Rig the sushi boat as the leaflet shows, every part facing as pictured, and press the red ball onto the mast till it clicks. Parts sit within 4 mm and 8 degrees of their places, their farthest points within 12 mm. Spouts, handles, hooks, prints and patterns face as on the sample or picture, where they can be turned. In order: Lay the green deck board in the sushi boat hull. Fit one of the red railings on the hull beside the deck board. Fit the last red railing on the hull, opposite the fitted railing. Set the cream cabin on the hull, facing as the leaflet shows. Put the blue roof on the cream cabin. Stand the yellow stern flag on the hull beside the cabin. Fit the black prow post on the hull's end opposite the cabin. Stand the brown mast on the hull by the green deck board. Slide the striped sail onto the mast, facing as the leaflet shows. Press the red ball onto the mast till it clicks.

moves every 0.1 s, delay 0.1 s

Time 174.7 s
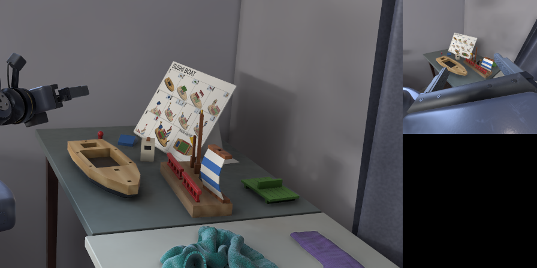C516 R435584583540508591586462466110e383519580

hold
R500497500
R500490500e500491500
R500482501e500482500
R500477501e499477501
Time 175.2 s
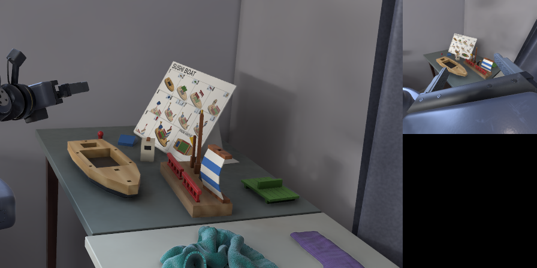C516 R435581583540508591586462466110e383517581

R500475501e498478503
R500477500e499479502
R500480500e501480499
R501486500e503481495
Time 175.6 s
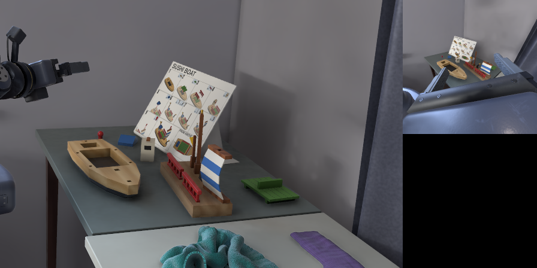C516 R435571583540508591586462466110e382508582

Re503489495
hold
hold
hold
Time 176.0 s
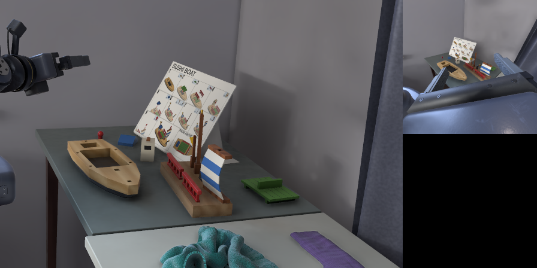C516 R435568583540508591586462466110e383503580

hold
B501501500
B505505497
R500499501 B511513492
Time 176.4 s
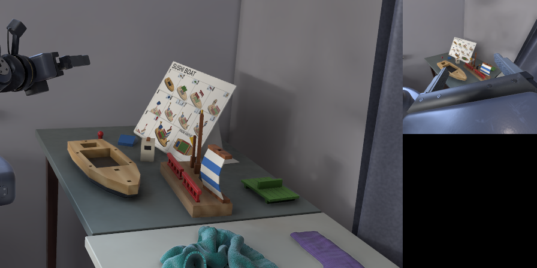C516 R435568583540508591586462466110e383503580

B519522486
B527530482
B533536478
B538542474
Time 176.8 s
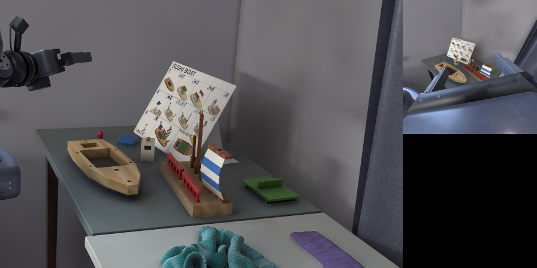C516 R435568594544508590584462462110e383503591

B542546472
B544548471
B545548470
B542546471
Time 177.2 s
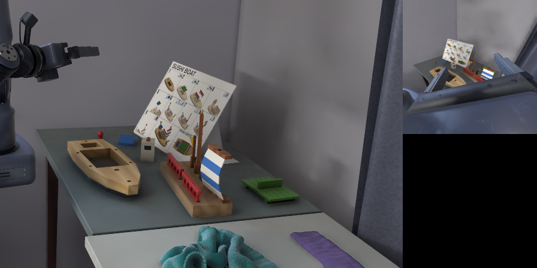C516 R437568615551508585581462455110e385503616

B541545472
B537540475
B532535478
B524527483
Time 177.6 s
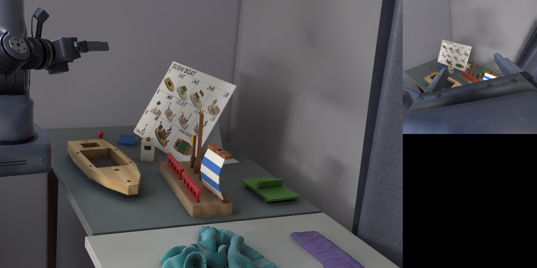C516 R440568634558508581577462449110e389503639

B517519489
B509511494
hold
hold
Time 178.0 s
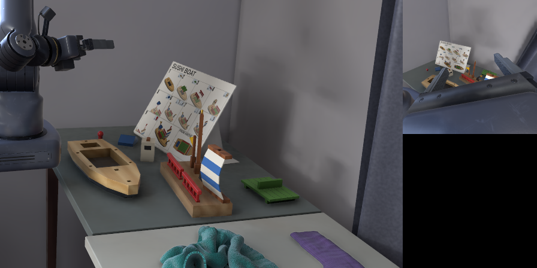C516 R442568641561508579575462446110e391503650

hold
hold
hold
R507499506498497499492
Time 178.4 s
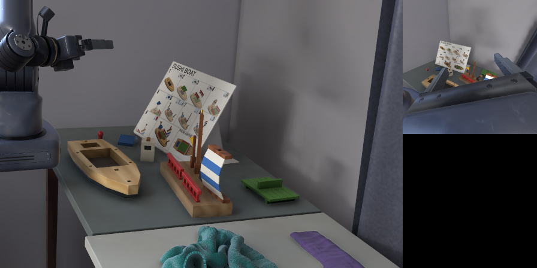C516 R442568641560508579575462446110e391503650

R513499511496494499500
R517502515494489499500
R517506516493485499500
R516510515492484499500
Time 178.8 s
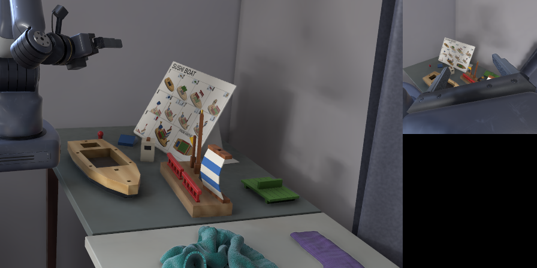C516 R447569646550512586581458459102e393503651

R515511514491484498500
R513511513490484497500
R512511511490485497500
R511511510490485496500
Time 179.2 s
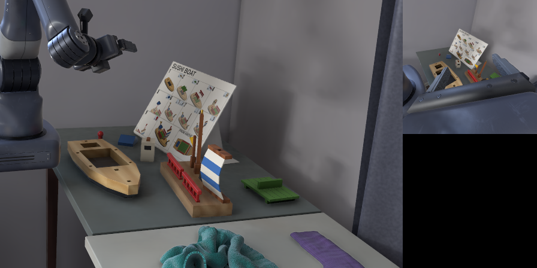C516 R454573651529524593586451486102e400504650

R511511510489485495500
R511512509489485495500
R511512509490485495500
R511512509490485495500
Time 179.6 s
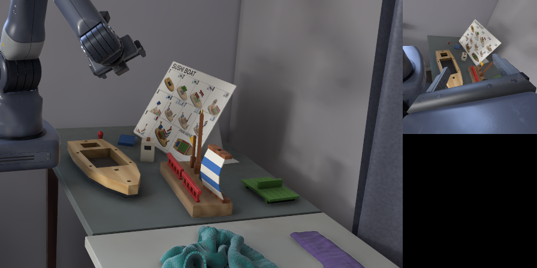C516 R459578655509538592583445514102e406505650

R511512508490485495500
R511512508490484494500
R512512508491484494500
R512512508491485494500
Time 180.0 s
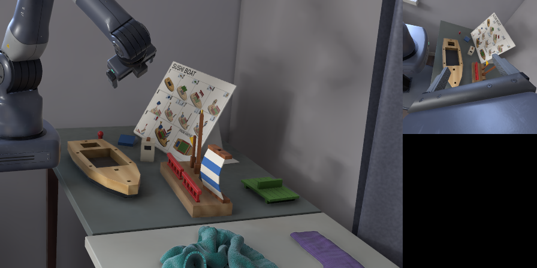C516 R464584659491551586572443541102e412507651

R513512508491485494500
R513513507492484494500
R513513507492484494500
R513512507492484493500
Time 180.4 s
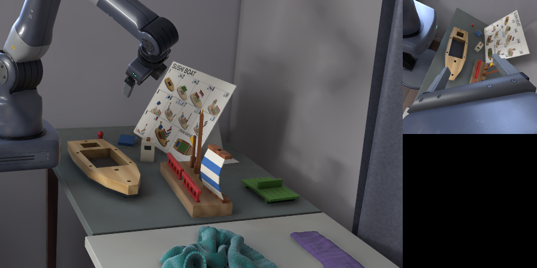C516 R470589662477563574554445564102e419509653

R513513507493484493500
R515513507493484494500
R515513507493484494500
R515513507493483493500
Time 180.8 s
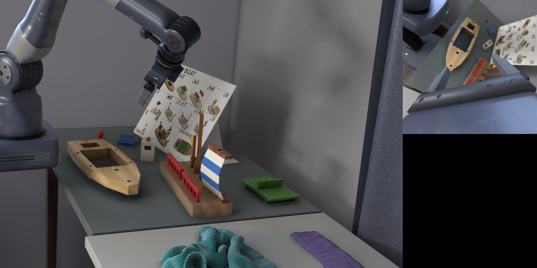C516 R476595665467573560531449580102e426511656

R515513507493483493500
R516513507493483494500
R516513507493484494500
R516513507494483494500
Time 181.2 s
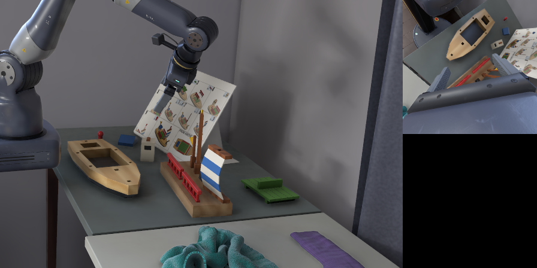C516 R483601668461582542505456590102e433514661

R516513507494483494500
R518514507494483494500
R517513507494483495500
R518513507494482495500
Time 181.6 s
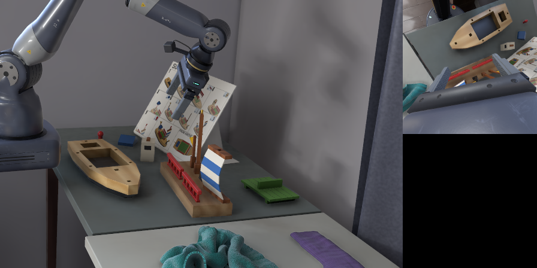C516 R491607671459588524478465591102e439518666

R518513507495482495500
R518513507495483495500
R519513507494483495500
R519514508494482496500
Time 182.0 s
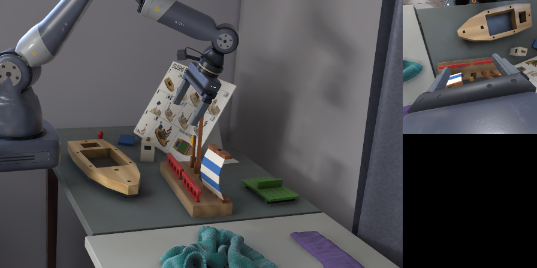C516 R499613674462592505452475584102e445522672

R519513508494482496500
R519513508494482496500
R520513508494482496500
R520514508494482497500
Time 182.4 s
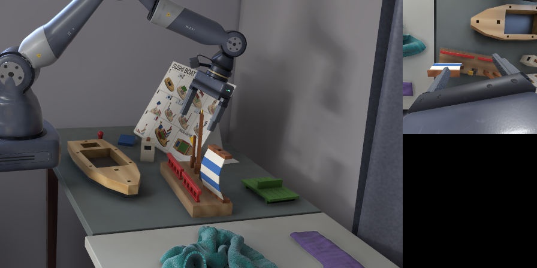C516 R508619678468594487430486570102e450528678

R520514508494482497500
R520513509494482497500
R521513509494482498500
R521513508494482498500
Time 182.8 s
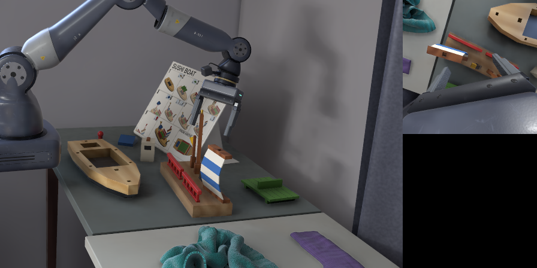C516 R518625682477593470413494549102e455534685

R521513508494482498500
R521513509493482498500
R521514509493483499500
R521514510493482499500
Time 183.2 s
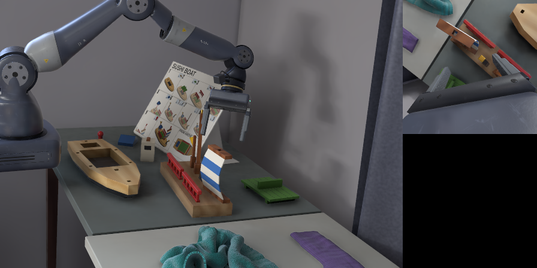C516 R527631686489589457403500524102e459541692

R521514510493482499500
R521514510493482499500
R522514509492483499500
R522514510492483499500
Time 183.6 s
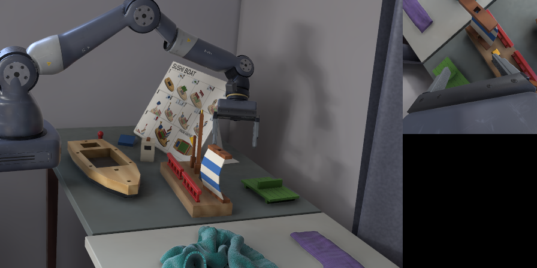C516 R537637690502584446400501498102e463550698

R522515510492483500500
R522515510491483500500
R523517511491483500500
R526520513492484498500
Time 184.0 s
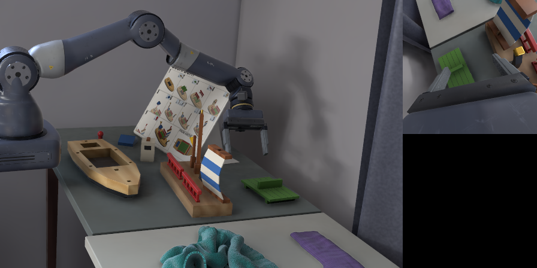C516 R548645696519575437405498470102e466564705

R529522512493485497500
R525522509495490497500
R520519506498494496500
R511511503
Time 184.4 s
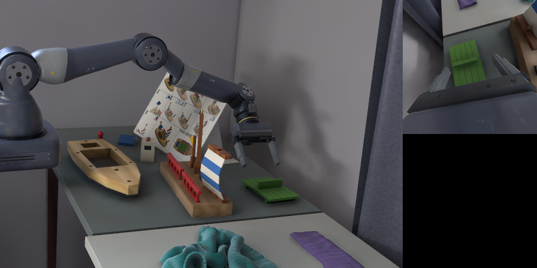C516 R558654700531569435410498456102e468577708

hold
R499500499
hold
hold
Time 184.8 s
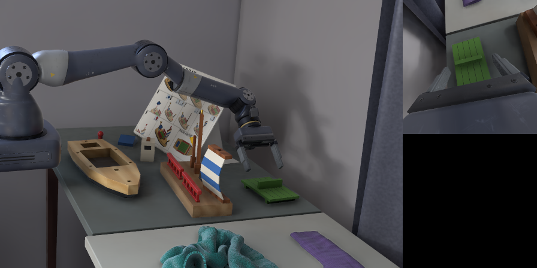C516 R560655700533569435411500455102e469583708

hold
hold
R498498499
hold
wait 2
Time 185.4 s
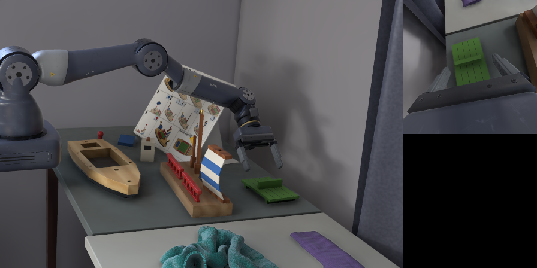C516 R560655700533569435411500455102e468582708

R504504497500500499500
R509509494
R509513492
R507514492499501499500
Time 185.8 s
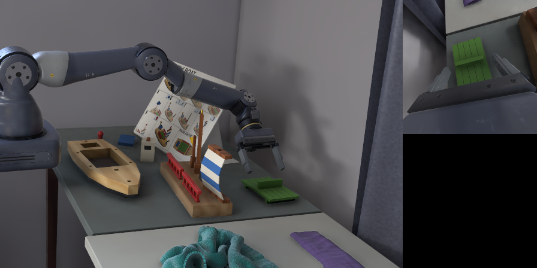C516 R562657699533569435411501455102e469586707

R504513492
R503511493500500500460
R502505495500499500460
R500503498500500500460
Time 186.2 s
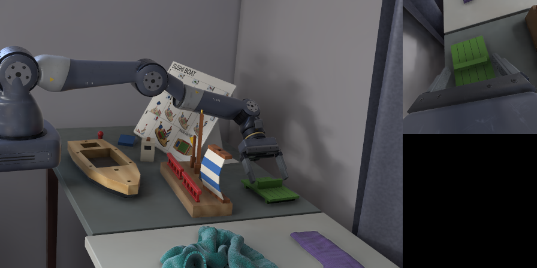C516 R565663696533568435410501456097e470597706

R499499500500500499460
R499500500500500500460
R499500499500500500490
R499500499501500500490
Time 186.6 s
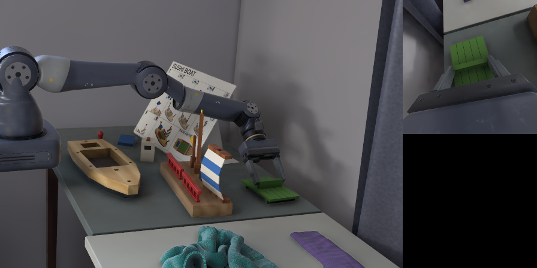C516 R565664696533568434411501455079e470598706

R499500499501500500490
hold
hold
R499490499
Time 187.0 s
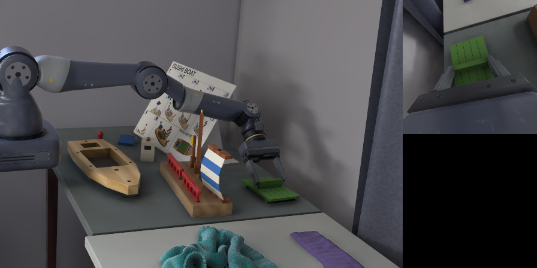C516 R565664696533568435411501455079e470597705

R499479499
R498466498500500500500
R495458497
R492451495
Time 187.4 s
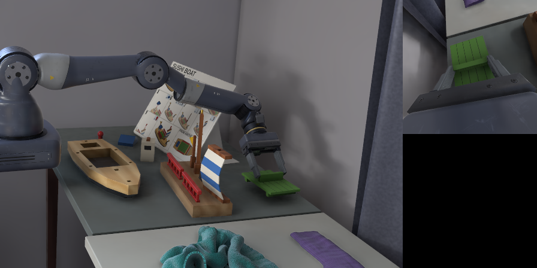C516 R564654695533568435411501455079e470582705

R488448492499501501500
R482449489499501503500
R477451488499501503500
R471455487499501503500
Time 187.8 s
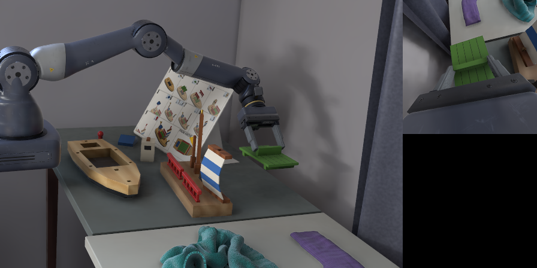C516 R560635692532568434410499456079e467565704

R467459486499501504500
R461462486499501504500
R457467488500502502500
R454472491501504500500
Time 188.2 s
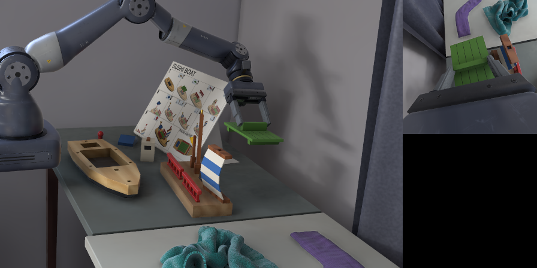C516 R546617687528569433410494456079e457542700

R452476494503505498500
R450480497504506497500
R448483499504506496500
R448488502504505496500
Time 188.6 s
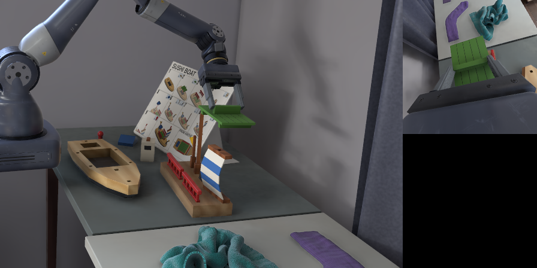C516 R525607684525571434408498462079e442523696

R448491505504504496500
R447494507504503496500
R447497510504502496500
R448500513504501496500
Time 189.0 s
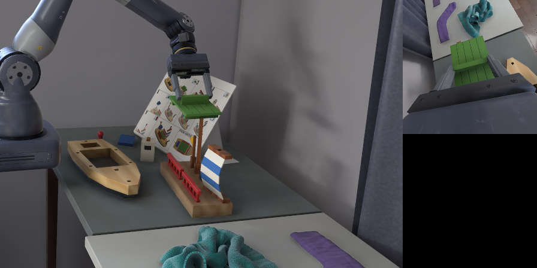C516 R502603686527573437406506467079e424511693

R449503516504500497500
R449507518504498498500
R451511519504497498500
R453514521503496498500
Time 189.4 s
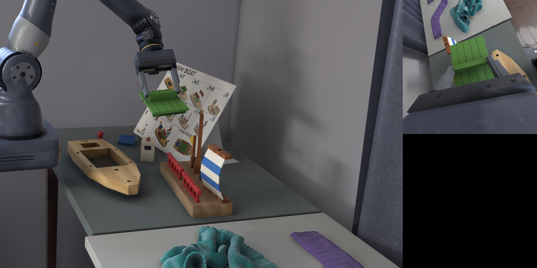C516 R480604693531575442406513467079e409505691

R454518523503495499500
R456522523501494501500
R459526523500494501500
R463531522498494502500
